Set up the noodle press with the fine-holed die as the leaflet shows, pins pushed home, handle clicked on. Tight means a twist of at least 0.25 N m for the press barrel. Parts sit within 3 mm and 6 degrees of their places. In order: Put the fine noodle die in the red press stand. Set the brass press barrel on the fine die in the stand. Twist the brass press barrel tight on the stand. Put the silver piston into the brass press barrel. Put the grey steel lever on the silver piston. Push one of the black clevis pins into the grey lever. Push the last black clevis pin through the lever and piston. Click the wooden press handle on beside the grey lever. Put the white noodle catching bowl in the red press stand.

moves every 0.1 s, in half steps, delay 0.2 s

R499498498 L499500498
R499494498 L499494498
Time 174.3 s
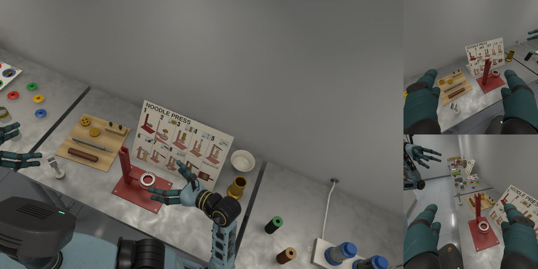C556 R503717351425535556562508578112t519434631i519566631m481566631r481434631e545763282 L395705370565544562568504426111t519566631i519434631m481434631r481566631e327750331

R499480498e500482500 L499480498e500482500
R499462496e500462500 L499460496e500462500
R499444496e502446501 L499444496e501444502
R499434496e506438505 L499434496e497434505
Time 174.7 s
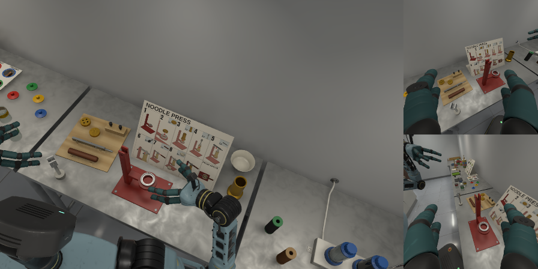C556 R503714351425535556562508578112t519434631i519566631m481566631r481434631e545760282 L395702370565544562568503426111t519566631i519434631m481434631r481566631e327747332

R499434498e506438505 L499436496e499436504
R499440498e502442501 L499440498e500442500
R499454498e492452494 L499454498e502456493
Re492468494 L499470498
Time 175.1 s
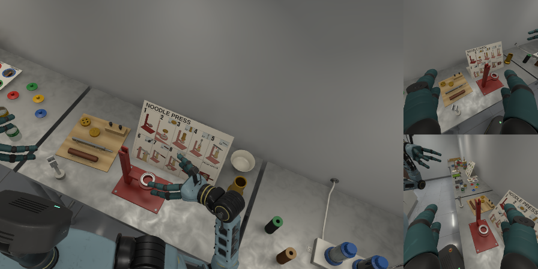C556 R503704351425535556562508578112t519434631i519566631m481566631r481434631e546751282 L395692369565544562568503426111t519566631i519434631m481434631r481566631e326737332

R499486496
hold
hold
hold
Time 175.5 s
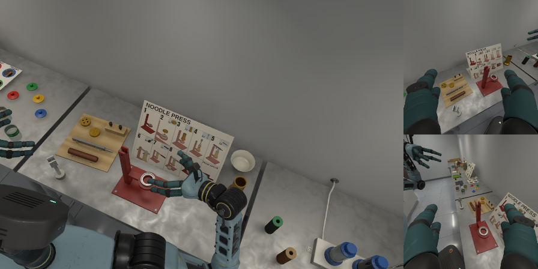C556 R503701351425535556562508578112t519434631i519566631m481566631r481434631e545747281 L395689369565544562568503426111t519566631i519434631m481434631r481566631e327734331

hold
hold
B501500499
B505498489
B513496472
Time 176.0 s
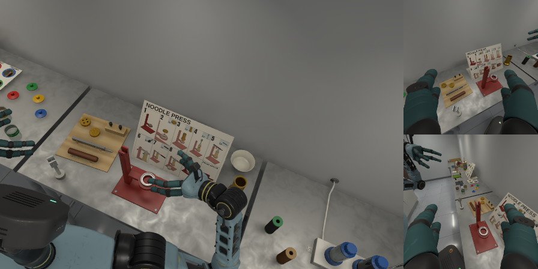C556 R503701351425535556562508578112t519434631i519566631m481566631r481434631e545747282 L395689370565544562568503426111t519566631i519434631m481434631r481566631e327734332

B520493455
B525491446
B525491445
R503500501 B522492453
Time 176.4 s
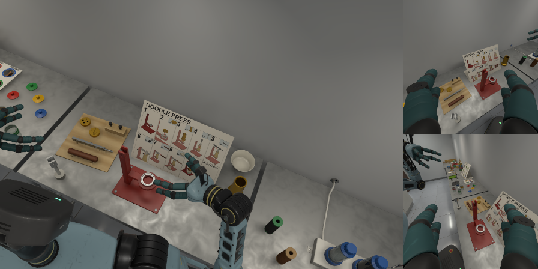C556 R512700349431535563569508572112t519434631i519566631m481566631r481434631e548747276 L406688378571543555560503420111t519566631i519434631m481434631r481566631e337734352

B514495468
B506498487
hold
hold
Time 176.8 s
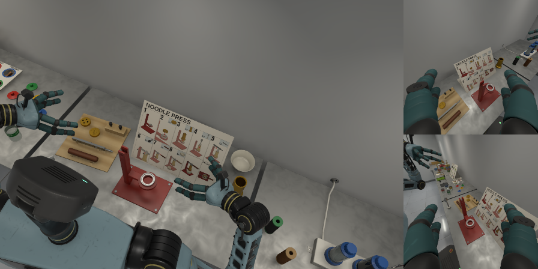C556 R525701349439535571577509563112t519434631i519566631m481566631r481434631e550747271 L424689391577544546550503413111t519566631i519434631m481434631r481566631e348733368

hold
hold
hold
hold
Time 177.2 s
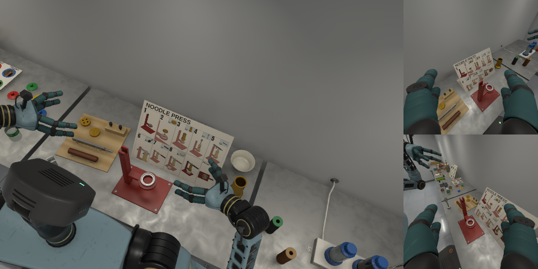C556 R524700348439535571577508563112t519434631i519566631m481566631r481434631e550747271 L422689389577544546550504413111t519566631i519434631m481434631r481566631e348734367

hold
hold
hold
hold
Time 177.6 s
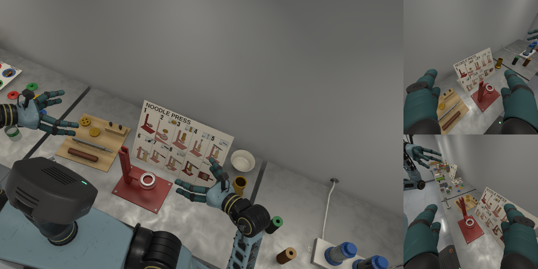C556 R524700348439535571577508563112t519434631i519566631m481566631r481434631e550747271 L423689390577544546550503413111t519566631i519434631m481434631r481566631e348734367

hold
E505500
E516500
E523500
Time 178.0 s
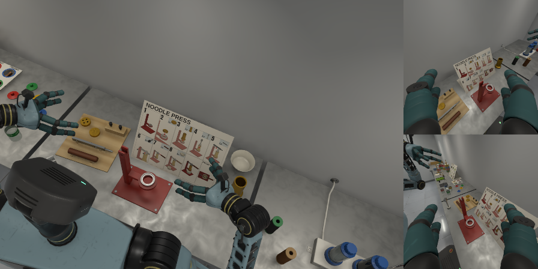C556 R524701348439535571577508563112t519434631i519566631m481566631r481434631e550747271 L423689390577544546550503413111t519566631i519434631m481434631r481566631e348734367

E519500
hold
hold
hold
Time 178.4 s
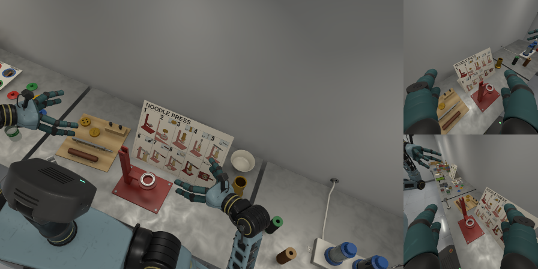C556 R524700348439535571577508563112t519434631i519566631m481566631r481434631e550747271 L423689390577544546550503413111t519566631i519434631m481434631r481566631e348734367

hold
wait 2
L506508499484506490500t500494500i500506500m500506500r500494500
L516516502468514477500t500488500i500512500m500512500r500488500
L526522504448522462500t500488500i500512500m500512500r500488500
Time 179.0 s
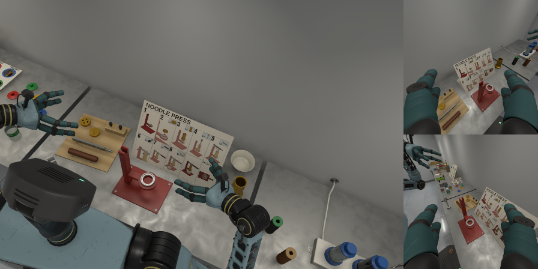C556 R524700348439535571577508563112t519434631i519566631m481566631r481434631e550747271 L423689390578544545549502413111t519565631i519435631m481435631r481565631e348734367

L530524504433526453500t500489500i500511500m500511500r500489500
L529518502422528449500t500489500i500511500m500511500r500489500
L524510500415526448500t500489500i500511500m500511500r500489500
L515500500412526452500t500490500i500511500m500511500r500489500e558556478
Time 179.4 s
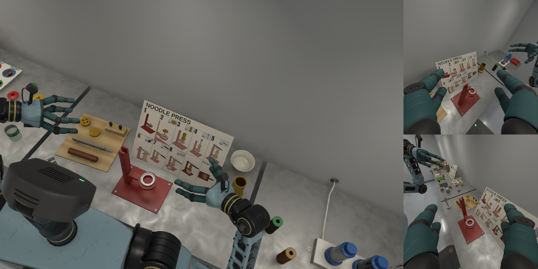C556 R524701348439535571577508563112t519434631i519566631m481566631r481434631e550747271 L428692390591535520534463414084t519550631i519449631m481449631r481551631e355745364

L508492503411524452500t500496500i500506500m500506500r500494500
L501484508410524455500t500486499i500522498m500522498r500478498
L497478512407522459500t500497500i500505500m500505500r500495500
L489474518408522460500t500485498i500522496m500522496r500478496
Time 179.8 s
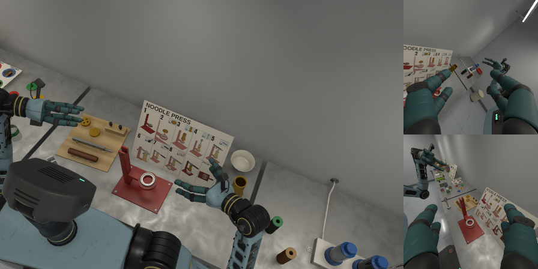C556 R524700348439535571577508563112t519434631i519566631m481566631r481434631e550747271 L430691390599512495507420440061t519539631i519461631m481461631r481539631e364753361

L485472524406522461500t500505500i500493500m500493500r500507500
L477470532407522463500
L474470540405522464500
L469472549403520465500e526520484
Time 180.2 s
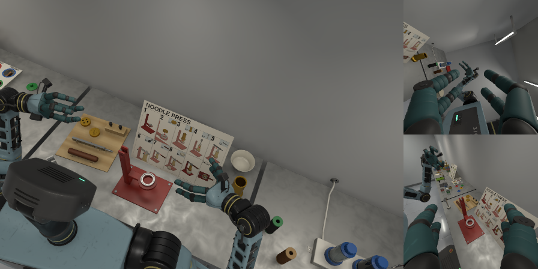C556 R524701348439535571577508563112t519434631i519566631m481566631r481434631e550747271 L428686393597484484483402489052t519536631i519467631m481467631r481533631e369757358

L466476557403520465500i500497500m500497500r500503500
L463482563403520465500
L463488569405520464500
L459494575405520464500
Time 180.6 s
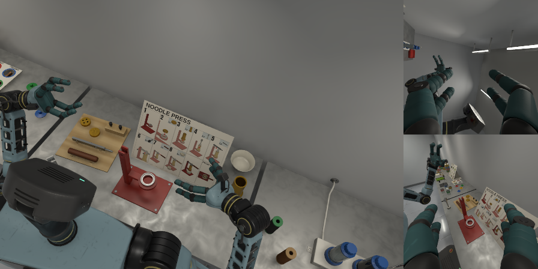C556 R524701348439535571577508563112t519434631i519566631m481566631r481434631e550747271 L423682402590458489466416542062t519539631i519461631m481461631r481539631e372760356

L458502582405518464500
L456512588404518462500
L458522591404518462500
L458534596405516459500e497514475
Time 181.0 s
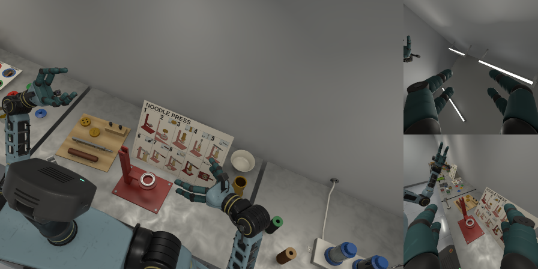C556 R524700348439535571577508563112t519434631i519566631m481566631r481434631e550747271 L417681416579440507460457581062t519539631i519461631m481461631r481539631e372762352

L459544599405516459500e493512475
L461556599406514457500
L464568600406512457500
L467580596408510456500
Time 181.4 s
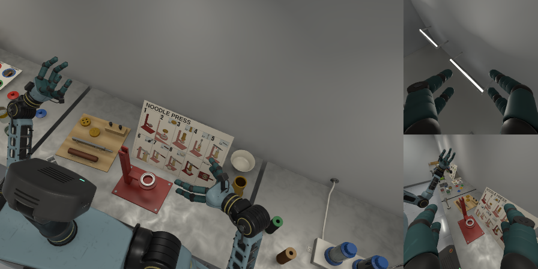C556 R524700348439535571577508563112t519434631i519566631m481566631r481434631e550747271 L410687432567434534466513593062t519539631i519461631m481461631r481539631e371764349

L469590593407510454500
L473600587409508453500
L475608581413506453500
L481614574415504453500
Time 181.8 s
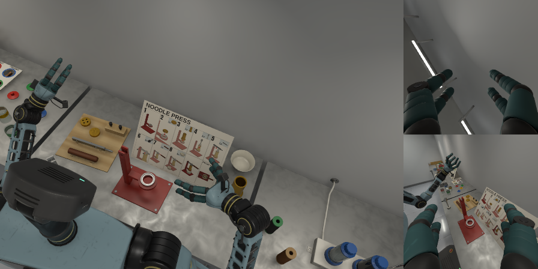C556 R524700348439535571577508563112t519434631i519566631m481566631r481434631e550747271 L405701448554443562482564575062t519539631i519461631m481461631r481539631e366764345

L485618568418502454500
L490624560420500453500
L493628552420498455500
L495632542422496454500
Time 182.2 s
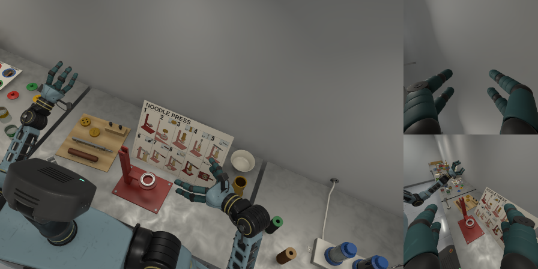C556 R524700348439535571577508563112t519434631i519566631m481566631r481434631e550747271 L403719461543463582505592539062t519539631i519461631m481461631r481539631e357760345

L496636535425494455500
L500640524425492455500
L504638518427492454500e471460528
L508638507426490452500
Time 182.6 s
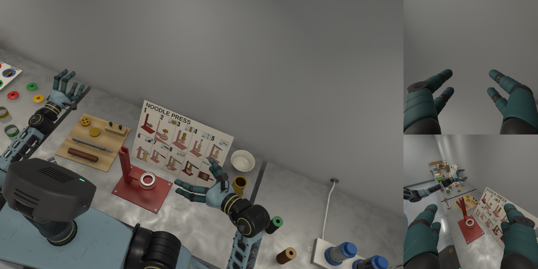C556 R524700348439535571577508563112t519434631i519566631m481566631r481434631e550747271 L402741468535489593531595499062t519539631i519461631m481461631r481539631e350754348

L509638500428490451500
L514638492428488451500
L517636484428488451500
L522632475428486451500
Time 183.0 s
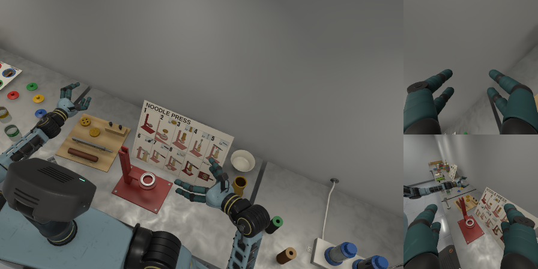C556 R524700348439535571577508563112t519434631i519566631m481566631r481434631e550747271 L404764469531518593556576467062t519539631i519461631m481461631r481539631e348750351

L525630467427484450500
L529628456424484449500
L531622451427482450500e511494519
L528608450433484453500
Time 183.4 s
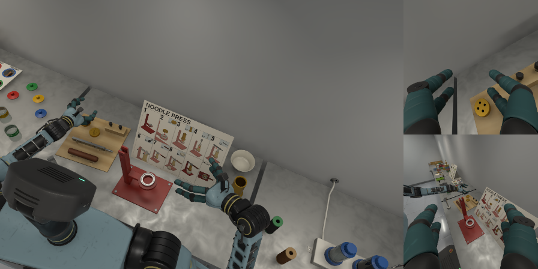C556 R524700348439535571577508563112t519434631i519566631m481566631r481434631e550747271 L408786465533544583576540449062t519539631i519461631m481461631r481539631e350750354

L522588455443486462500
L514556467462490473500
L507528481
hold
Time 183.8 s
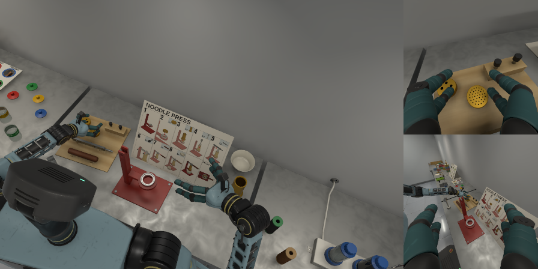C556 R524700348439535571577508563112t519434631i519566631m481566631r481434631e550747271 L412802457539561569586504448062t519539631i519461631m481461631r481539631e351750356

hold
L501500497
hold
hold
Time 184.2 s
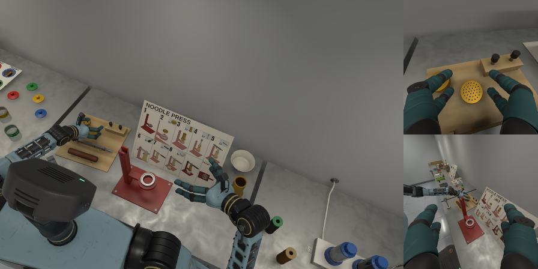C556 R524700348439535571577508563112t519434631i519566631m481566631r481434631e550747271 L412804456539563567586500449062t519539631i519461631m481461631r481539631e351750357

L502506499
L502512499498500501500
L503520501
L503524503
L503522503
L503518503
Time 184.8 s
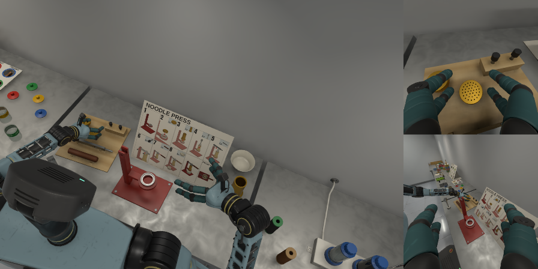C556 R524700348439535571577508563112t519434631i519566631m481566631r481434631e550747271 L413806457539563567586500449062t519539631i519461631m481461631r481539631e353750357

L503512501
hold
hold
hold
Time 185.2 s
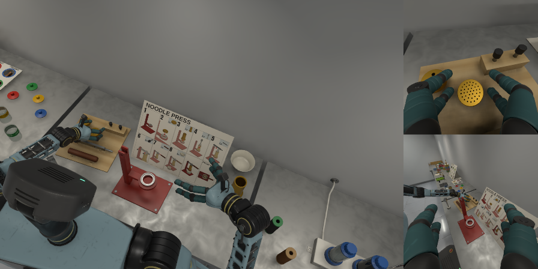C556 R524700348439535571577508563112t519434631i519566631m481566631r481434631e550747271 L413809457539564567586500449062t519539631i519461631m481461631r481539631e355751358

hold
hold
hold
L498498496
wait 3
Lm500508500r500492500
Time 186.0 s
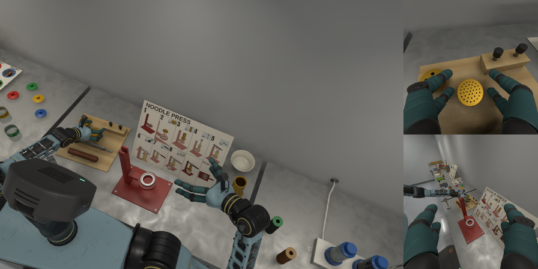C556 R524700348439535571577508563112t519434631i519566631m481566631r481434631e550747271 L413809457539564567586500449062t519539631i519461631m481461631r481539631e355751357

Lm500513500r500487500
hold
Lm500507500r500493500
L499498498m500508500r500494500
Lm500512499r500490499
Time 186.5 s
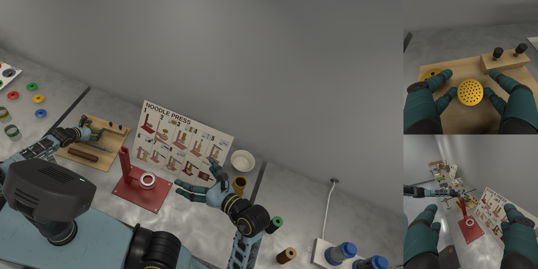C556 R524700348439535571577508563112t519434631i519566631m481566631r481434631e550747271 L413809457539564567586500449062t519539631i519461631m481469632r481531632e355751357

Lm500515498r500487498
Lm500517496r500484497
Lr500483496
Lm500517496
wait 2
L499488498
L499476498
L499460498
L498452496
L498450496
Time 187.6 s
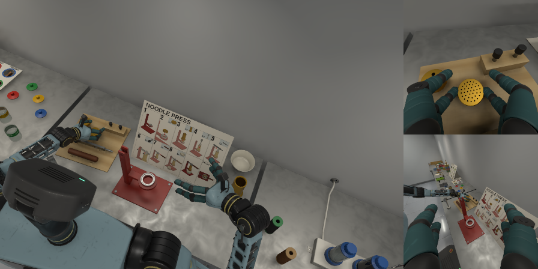C556 R524701348439535571577508563112t519434631i519566631m481566631r481434631e550747271 L413807457539564566586500449062t519539631i519461631m481470632r481530632e354751357

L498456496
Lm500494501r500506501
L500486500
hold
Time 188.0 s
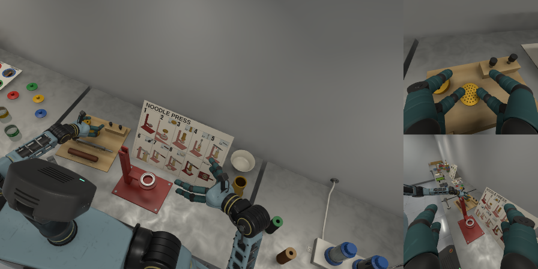C556 R524700348439535571577508563112t519434631i519566631m481566631r481434631e550747271 L413800457539564567586500449062t519539631i519461631m481485629r481516628e351749357

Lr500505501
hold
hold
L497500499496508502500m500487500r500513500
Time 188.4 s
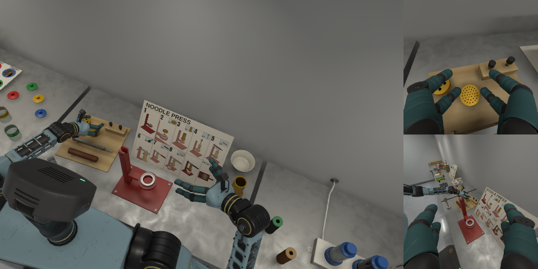C556 R524700348439535571577508563112t519434631i519566631m481566631r481434631e550747271 L413799457539564567586500449062t519539631i519461631m481474631r481527631e351749357

L497504499494516505500
L494510496490526507500
L492516493488534508500
L492518493490534507500
L494516496494530505500e506480524
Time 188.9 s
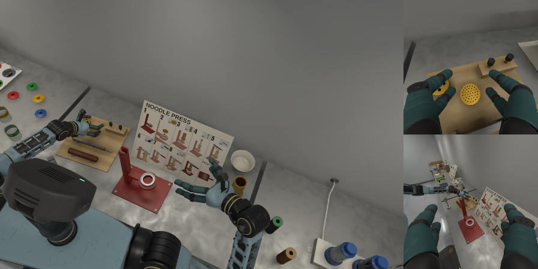C556 R524701348439535571577508563112t519434631i519566631m481566631r481434631e550747271 L413801457543567560581500442062t519539631i519461631m481462631r481538631e350745360

L497510497497522503500e507488516
L497504499498512501500
hold
hold
